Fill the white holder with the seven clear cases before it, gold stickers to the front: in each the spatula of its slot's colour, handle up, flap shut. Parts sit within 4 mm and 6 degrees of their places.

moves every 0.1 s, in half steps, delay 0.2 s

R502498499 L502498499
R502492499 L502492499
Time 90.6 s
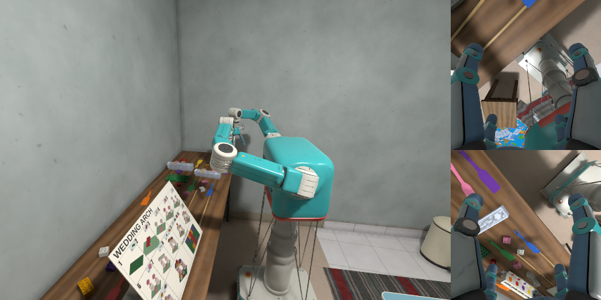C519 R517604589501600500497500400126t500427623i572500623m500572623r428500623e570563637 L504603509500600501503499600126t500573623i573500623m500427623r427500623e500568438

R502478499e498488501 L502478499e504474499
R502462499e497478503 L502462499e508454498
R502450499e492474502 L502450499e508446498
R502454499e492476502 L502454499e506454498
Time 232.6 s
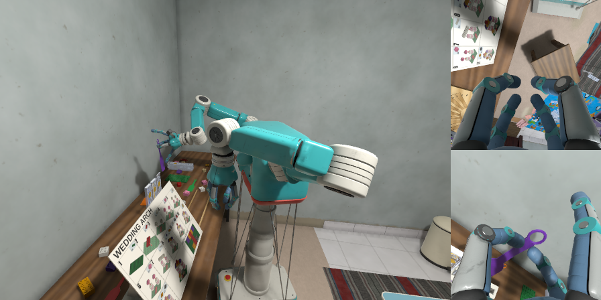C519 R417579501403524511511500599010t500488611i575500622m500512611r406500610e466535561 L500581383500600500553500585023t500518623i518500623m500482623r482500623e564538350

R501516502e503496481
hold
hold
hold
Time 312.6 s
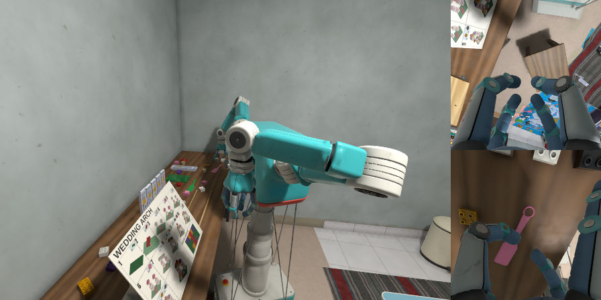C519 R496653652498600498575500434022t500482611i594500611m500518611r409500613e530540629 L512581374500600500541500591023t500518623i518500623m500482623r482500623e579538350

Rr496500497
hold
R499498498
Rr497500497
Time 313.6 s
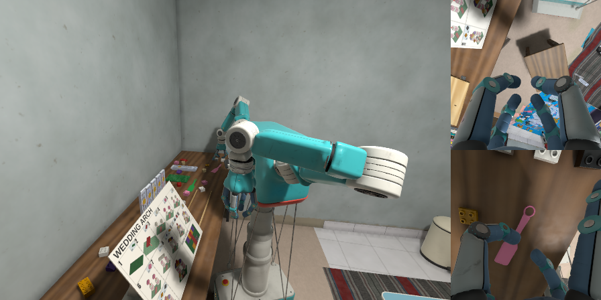C519 R496653652498600498576500435022t500482611i594500611m500518611r407500612e530539629 L512581374500600500541500591023t500518623i518500623m500482623r482500623e579538350

R495552497r498500498e439524506
R495562497500502500500r498500498e429534505
R497558497
R500548500
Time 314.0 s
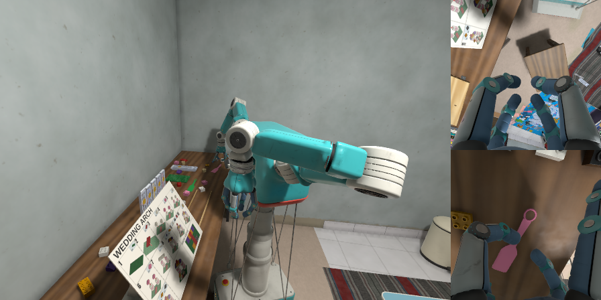C519 R496660651498600498576500435022t500482611i594500611m500518611r409500613e522543630 L512581374500600500541500591023t500518623i518500623m500482623r482500623e579538350

R499534502
R501520502
R502510499
Ri504500497
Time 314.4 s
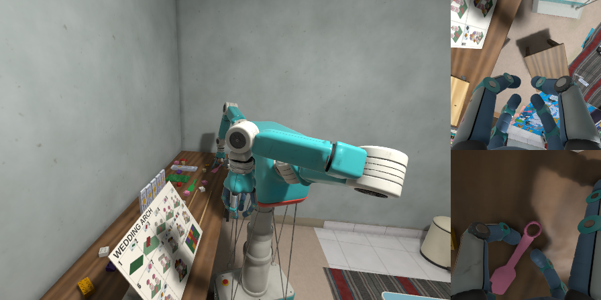C519 R495671651498600498575500434022t500482611i594500611m500518611r410500614e510550630 L512581374500600500541500591023t500518623i518500623m500482623r482500623e579538350

Rm500501501r495500496
Rt500499501i504500496
Ri500500499r495500496
R501498498i499500501m500502502r496500496
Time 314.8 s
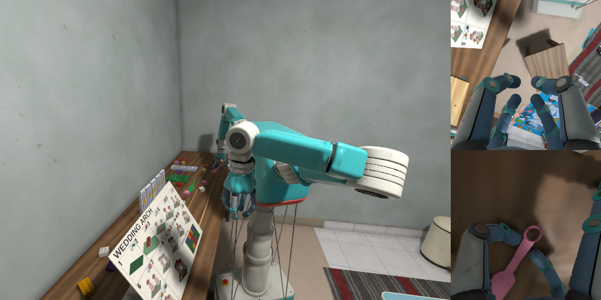C519 R495672651498600498575500434021t500483610i597500608m500517610r409500613e508551630 L512582373500600500541500591023t500518623i518500623m500482623r482500623e579538350

R501496498i498500502
R499496498t500498502
Rm500503502r498500498
Rr498500498
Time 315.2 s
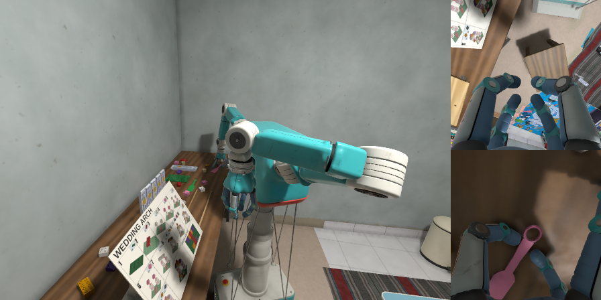C519 R495672651498600498575500434022t500482611i598500607m500517610r406500610e509551630 L512582374500600500541500591023t500518623i518500623m500482623r482500623e579538350

Rr498500498
Rt500501501m500500502r497500497
Rt500505500m500496500
Rm500495500
R499498498t500505500m500495500
Rt500504500m500495500
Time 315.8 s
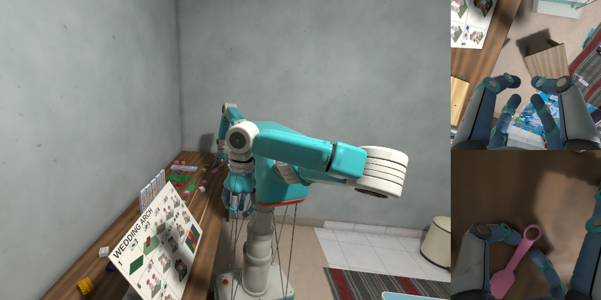C519 R495672651498600498575500434019t500484611i597500608m500517611r407500612e509550630 L512581374500600500541500591023t500518623i518500623m500482623r482500623e579538350

Rt500504500m500495500
Rt500502498i499500501m500496497r497500497
Rt500504496i495500504m500492494r499500499
Rt500507493m500487490r502500502
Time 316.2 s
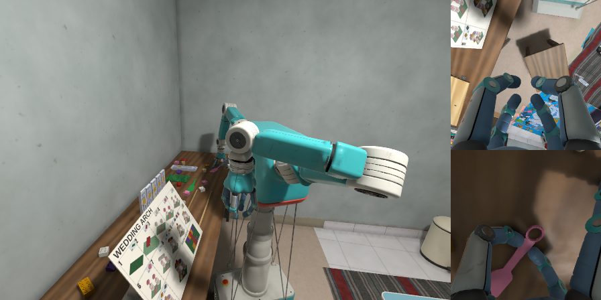C519 R495672651498600498575500434012t500488612i597500608m500513612r407500612e509550630 L512581374500600500541500591023t500518623i518500623m500482623r482500623e579538350

Ri495500504m500488491r504500503
Rt500508494i495500504r505500504
Ri495500504r506500504
hold
Rr506500504
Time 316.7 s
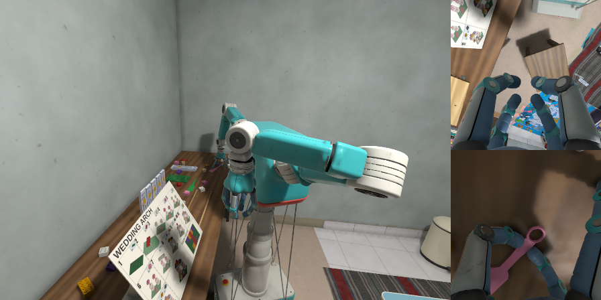C519 R495672651498600498575500434012t500488611i595500610m500513611r408500613e509550630 L512581374500600500541500591023t500518623i518500623m500482623r482500623e579538350

hold
R498486499500500500500
R497468497
R501458496503498497500i495500504m500488492r506500504e537470498
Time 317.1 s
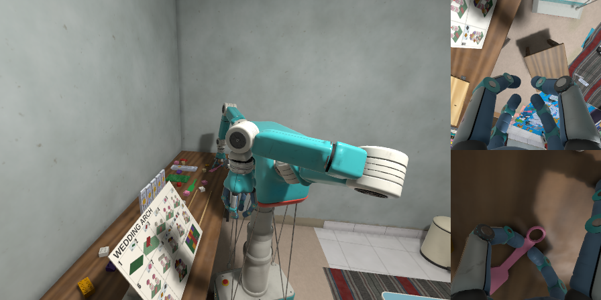C519 R495672651498600498575500434012t500488611i594500610m500513611r410500614e509550630 L512581374500600500541500591023t500518623i518500623m500482623r482500623e579538350

R501456498507496496500i494500504r506500503e532468497
R501456496512490492500r506500503
R496460493516486489500i494500504r506500503
R498464492519486486500i494500503r506500503
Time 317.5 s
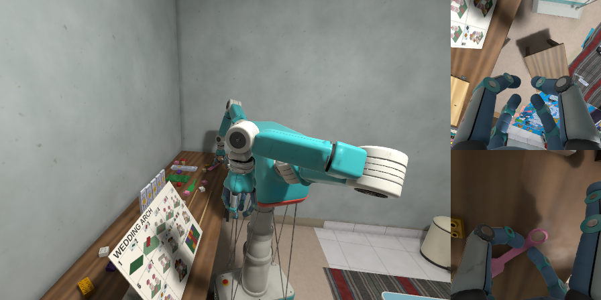C519 R495663650500600501577501436010t500488610i587500615m500512610r417500618e516545630 L512581374500600500541500591023t500518623i518500623m500482623r482500623e579538350

R498460492525482485500t500508495i494500503
R497452490530476481500i494500503
R495434489534476480500
R492412486531478483500i496500502
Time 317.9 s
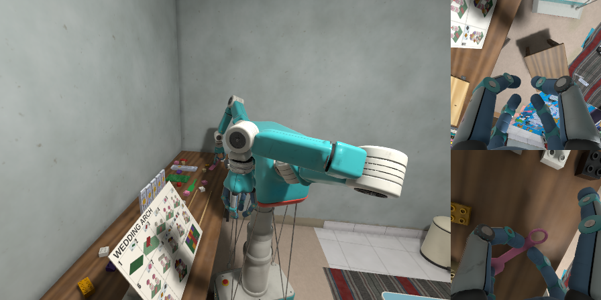C519 R495655649510598518585501447010t500488611i581500619m500512610r423500621e520538628 L512581374500600500541500591023t500518623i518500623m500482623r482500623e579538350

R482404474524478487500
R467416449514476492500
R451432426509474495500
R439444415506472498500
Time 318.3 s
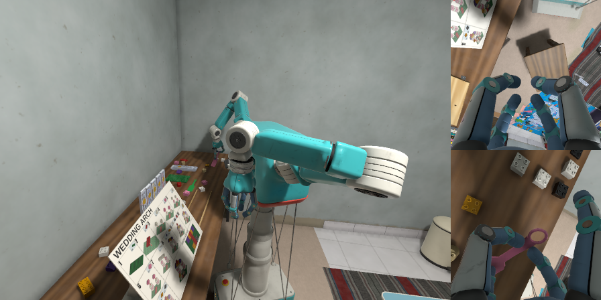C519 R491637644515591540593501463010t500488611i577500621m500512610r424500622e526531625 L512581374500600500541500591023t500518623i518500623m500482623r482500623e579538350

R434448408504470499500
R435450408504470499500e473528514
R435450406504470499500
R434450408504470499500
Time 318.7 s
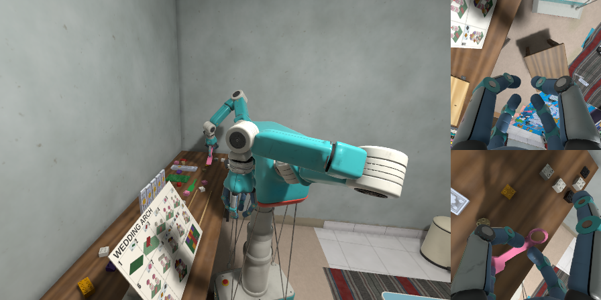C519 R478625625507588546599501484010t500488611i576500621m500512610r424500622e525530624 L512581374500600500541500591023t500518623i518500623m500482623r482500623e579538350

R434450408504470499500
R435450408504470499500
R435450406504470501500
R435452408504472501500
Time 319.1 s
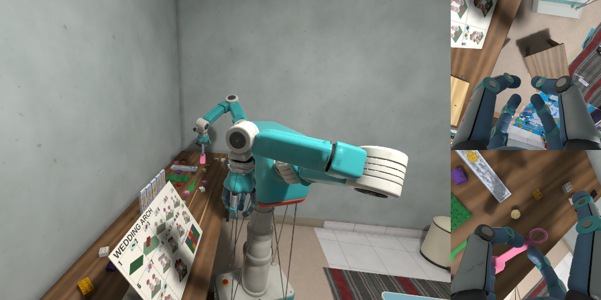C519 R462614605496587549600500507010t500488611i576500621m500512610r424500622e514538627 L512581374500600500541500591023t500518623i518500623m500482623r482500623e579538350

R435452406502472501500
R439452407502472501500
R445450403504470501500e403516441
R454450401504470501500e415486432
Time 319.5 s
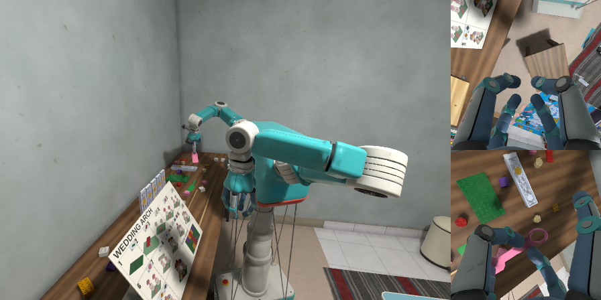C519 R447604585485586549596501529010t500488611i576500621m500512610r424500622e493549623 L511581374500600500541500591023t500518623i518500623m500482623r482500623e579538350

R463448396502472501500e428462426
R473448393502472501500e439448419
R478446390503472503500e449434412
R482448389503472503500e463428409
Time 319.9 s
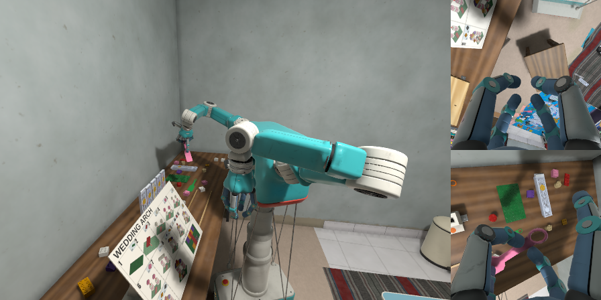C519 R437593562474584547587500549010t500488611i576500621m500512610r424500622e473548609 L511581374500600500541500591023t500518623i518500623m500482623r482500623e579538350

R484448388503472503500e479418406
R484446388501472504500e492416403
R484444388501472504500e497430405
R486446388501472504500t500508493i499500501m500489493e501444406
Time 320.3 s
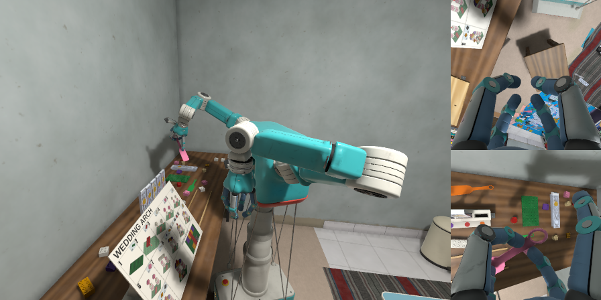C519 R432582538462582543575500566010t500488611i576500621m500512610r424500622e465532589 L511582374500600500541500591023t500518623i518500623m500482623r482500623e579538350

R486448388501472504500e500460409
R486448388501472504500e499474413
R486448390503472503500
R487450392503472503500
